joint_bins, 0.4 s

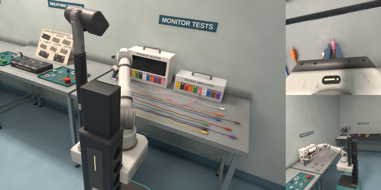R joints -29 53 58 24 57 -65, 683 433 835, 4 42 -91, 99 -12 -1, 13. Torso joints 351. Base. Camera -748 -417 1557, 82 32 -47, 40 -91 7

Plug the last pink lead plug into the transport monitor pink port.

131 106 151 122 116 156 0 128 128 128 128
